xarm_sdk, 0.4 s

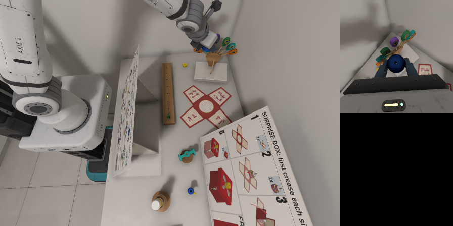R 635 250 176, 40 38 -84, 69 -72 0, 46. Camera 504 -273 636, -6 44 -90, 100 -1 -7
arm.set_servo_cartesian([635.2, 250.3, 175.8, -179.7, -33.4, 43.5])
arm.set_gripper_position(353)

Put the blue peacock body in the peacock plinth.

arm.set_servo_cartesian([669.9, 236.8, 143.4, -179.8, -34.2, 49.6])
arm.set_gripper_position(323)
